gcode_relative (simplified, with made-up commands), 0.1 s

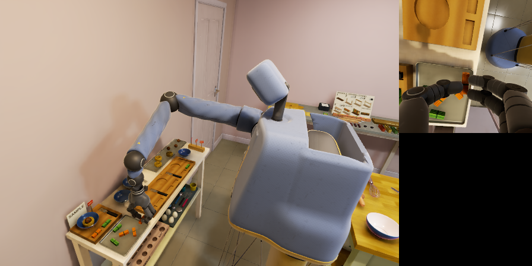R 602 179 65, -5 0 -100, -100 -5 5, 8, tips 0 -16 159, 15 14 161, -15 14 161. Base. Camera 75 839 994, 30 -84 -46, -93 -36 5

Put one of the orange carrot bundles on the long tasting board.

G91 G1 X1.2 Y-25.6 Z-0.7 A0.0 B-0.1 C-1.1 S0.0
